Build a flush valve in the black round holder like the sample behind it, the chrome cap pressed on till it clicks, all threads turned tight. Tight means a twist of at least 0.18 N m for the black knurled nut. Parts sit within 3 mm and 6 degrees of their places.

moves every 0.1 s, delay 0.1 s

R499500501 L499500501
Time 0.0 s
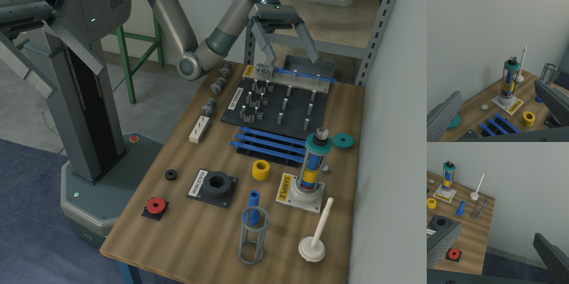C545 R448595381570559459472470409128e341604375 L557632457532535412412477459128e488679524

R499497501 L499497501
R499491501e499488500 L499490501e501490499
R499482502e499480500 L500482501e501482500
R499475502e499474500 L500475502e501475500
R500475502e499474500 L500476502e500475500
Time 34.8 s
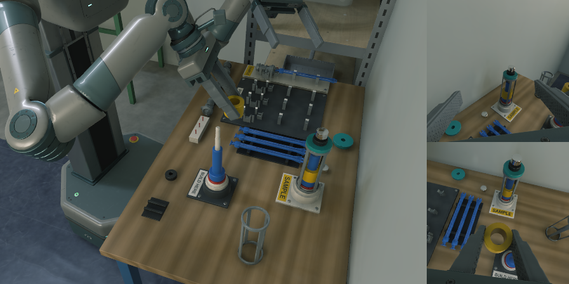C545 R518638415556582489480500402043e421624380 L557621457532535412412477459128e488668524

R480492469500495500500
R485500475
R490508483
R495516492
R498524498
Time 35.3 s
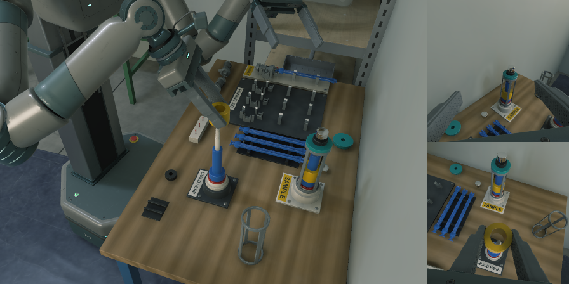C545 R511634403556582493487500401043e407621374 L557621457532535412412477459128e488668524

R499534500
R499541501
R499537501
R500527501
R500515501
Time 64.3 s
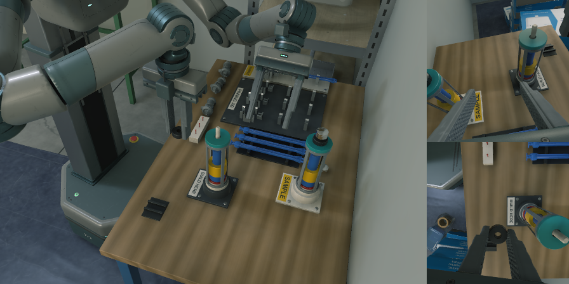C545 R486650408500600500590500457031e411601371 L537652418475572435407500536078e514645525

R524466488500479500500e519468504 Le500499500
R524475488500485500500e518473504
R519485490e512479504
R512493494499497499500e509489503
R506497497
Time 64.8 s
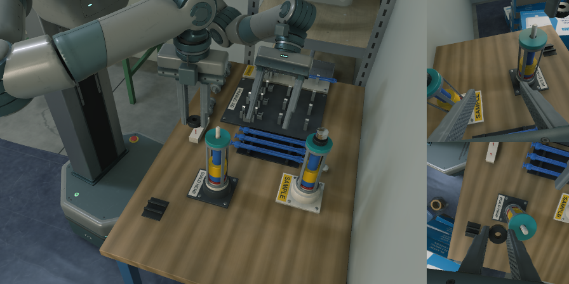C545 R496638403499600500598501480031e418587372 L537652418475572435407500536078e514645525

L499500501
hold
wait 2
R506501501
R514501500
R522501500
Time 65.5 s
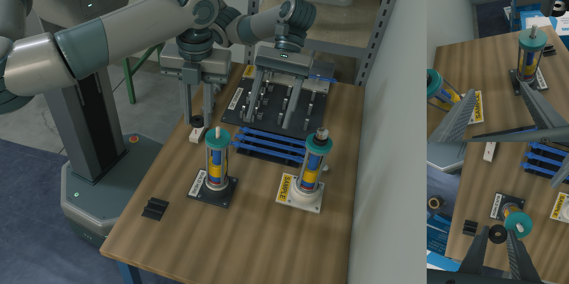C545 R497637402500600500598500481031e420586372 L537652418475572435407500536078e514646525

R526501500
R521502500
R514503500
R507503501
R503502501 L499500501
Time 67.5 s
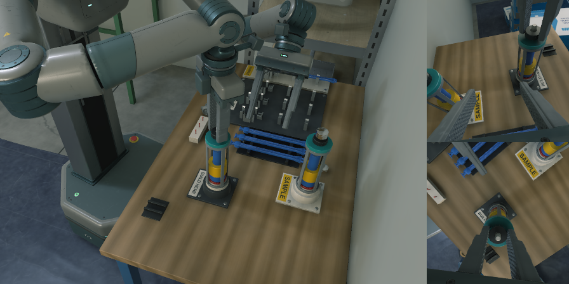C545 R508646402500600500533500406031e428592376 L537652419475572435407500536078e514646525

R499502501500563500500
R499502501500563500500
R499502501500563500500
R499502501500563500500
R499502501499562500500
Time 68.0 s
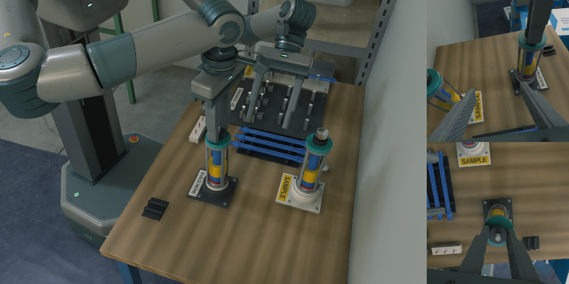C545 R508646402500600500440500420031e428592376 L537652419475572435407500536078e514645525

R499502501499562500500
R500502501500563500500
R500502501500563500500
R499502501500563500500
R499501501500563500500e500499500
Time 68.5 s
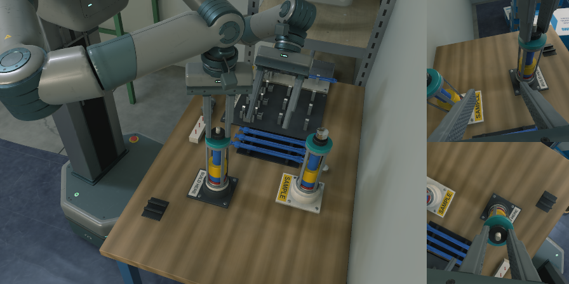C545 R508646402500600500400500505031e429593376 L537652418475572435407500536078e514645525

R499501501500561500500
R499501501500552500500
R499501501500539500500
R500501501500523500500
hold
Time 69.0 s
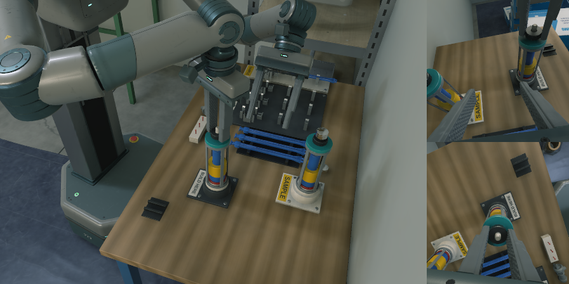C545 R508646402500600500438500579031e428593376 L537652418475572435407500536078e514645525

R499501501500503500500
R499501501
hold
R499501501500500500511
R499501501500497500500
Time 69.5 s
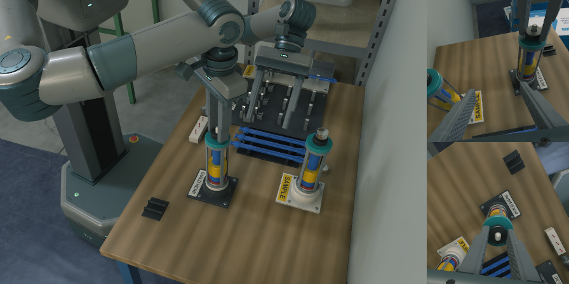C545 R508646402500600500446500584031e428593376 L537652418475572435407500536078e514645525

R499501501500492500500
R499500500500480500500
R499500501500467500500
R500500501500453500500
R500500501500443500500
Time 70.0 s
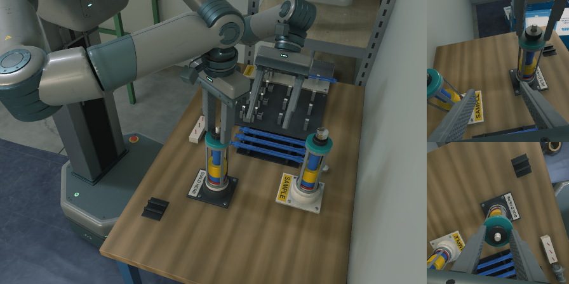C545 R508646402500600500429500570042e428593376 L537652418475572435407500536078e514645525

R500500500500438500500
R499500500500436500500
R499500501500436500500
R499500501500436500500
R499500501500436499500
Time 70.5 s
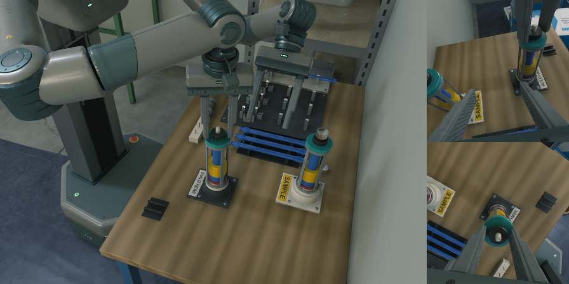C545 R508646402499600500401500483042e429593376 L537652418475572435407500536078e514645525

R499500501500436499500
R499500501500436500500e501494500
R499500501500435500500
R500500501500435500500
R499500501500436500500
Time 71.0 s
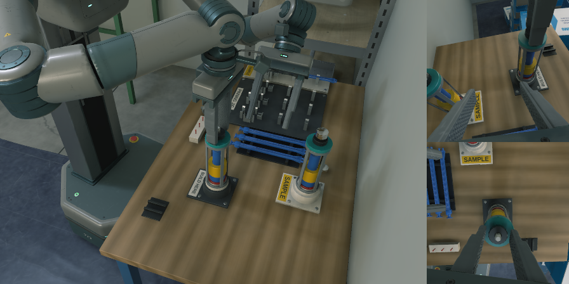C545 R508646402500600500462500408042e428591376 L537652418475572435407500536078e514646525

R499501501500436500500
R499501501500436500500
R499501500500435500500
R499500500500435500500
R499500501500436500500
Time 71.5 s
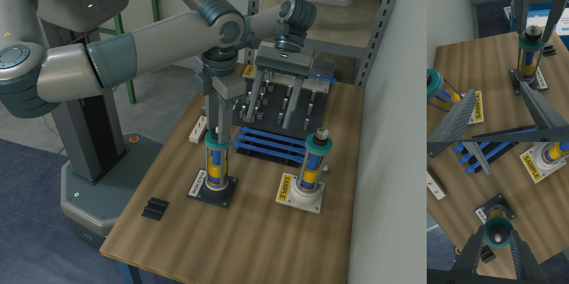C545 R508646402500600500558500419042e428591376 L537652418475572435407500536078e514646525

R499500501500436500500
R500500501500436500500
R500500501500436501500
R499501501500436501500e502497501
R499501501500435500500
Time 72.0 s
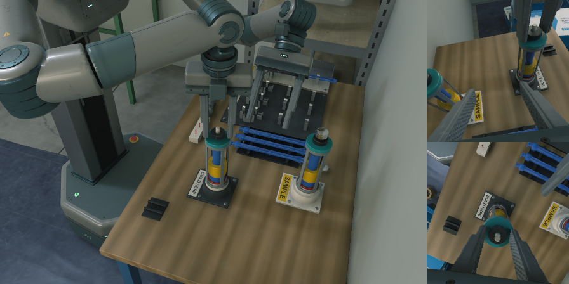C545 R508646402500600500600500506042e428591376 L537652418475572435407500536078e514646525

R499500501500435500500
R499500501500436500500
R499500501500436500500
R500500501500438500500
R499500501500449500500
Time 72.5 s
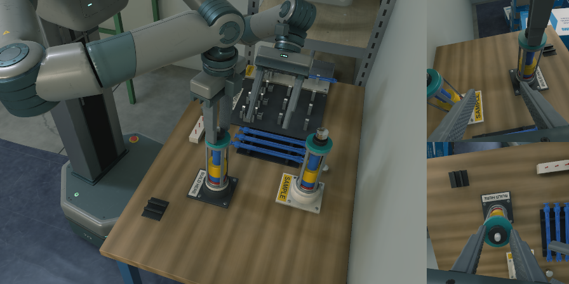C545 R508646402500600500548500588042e428591376 L537652418475572435407500536078e514645525

R499501501500465500485
hold
R499501500500497500500
R499501500500514500500
R499501500499528500494
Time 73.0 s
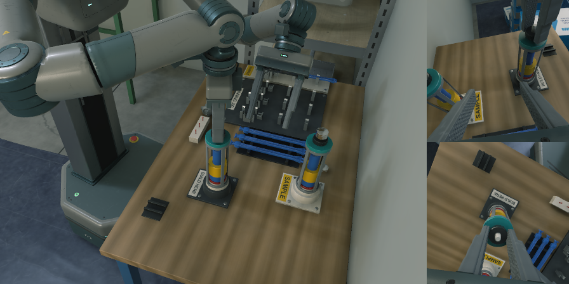C545 R508646403500600500500500600031e428591376 L537652418475572435407500536078e514645525

R500501501499544500500e501497501 Le500500500
R500501501499555500500
R499501501500561500500
R499501501500563500500
R499501500500563500500
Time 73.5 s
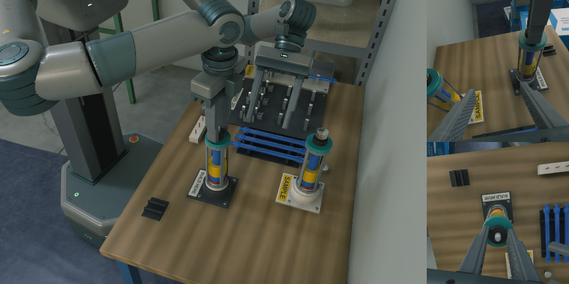C545 R508646402500600500562500578031e428590376 L537652419475572435407500536078e514645525

R499501501500563500500
R499501501500564500500
R499501501500564500500
R499501501500564500500
R499501501500564500500
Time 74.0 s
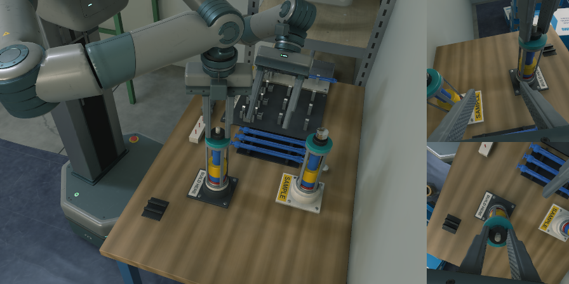C545 R508646402500600500599500490031e428591376 L537652418475572435407500536078e514645525

R499501501500564500500e503498501
R499501501500563500500
R499501501500563500500
R499501501500564500500
R499501501500564500500
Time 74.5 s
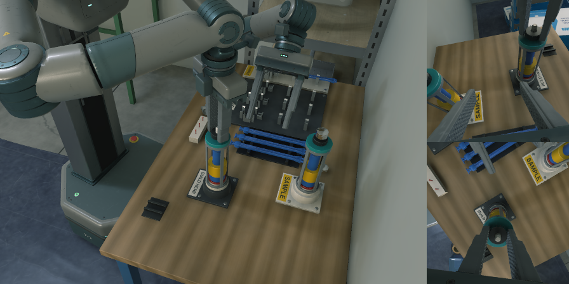C545 R508646402500600500545500411031e428591376 L537652418475572435407500536078e514646525

R499501501500564500500
R499501501500564500500
R500501501500564500500
R500501501500564500500
R500501501500563500500e500498500
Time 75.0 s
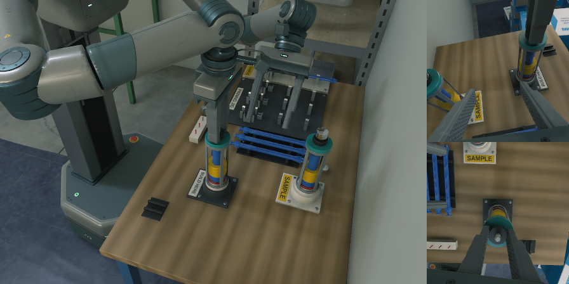C545 R508646402500600500449500414031e428592376 L537652418475572435407500536078e514646525

R499501501500563500500
R499501501500564500500
R499501501500564500500
R499501501500564500500
R499501501500563500500
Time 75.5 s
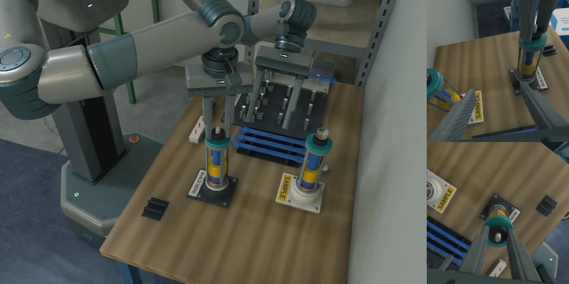C545 R508646402500600500400500497031e428592376 L537652418475572435407500536078e514646525

R499501501500562500500
R500501501500553500500
R500501501500541500500
R499501501500524500500
hold
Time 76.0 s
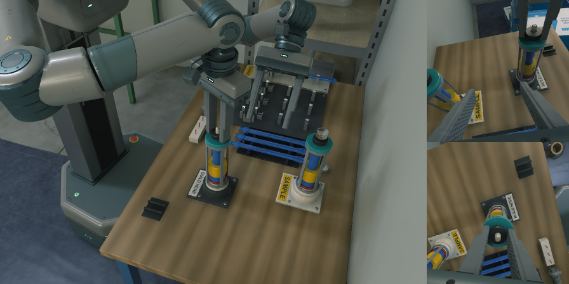C545 R508646402500600500434500575031e429593376 L537652418475572435407500536078e514646525

hold
hold
hold
R500501501500497500511
R500501501500492500500
R500500501500480500500
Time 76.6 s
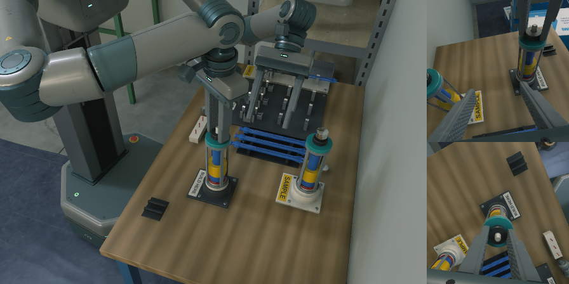C545 R508646402500600500440500580041e428594376 L537652418475572435407500536078e514646525

R499500501500467500500
R499500501500454500500
R499500501500444500500
R499500500500439500500
R499500501500437500500e500496500
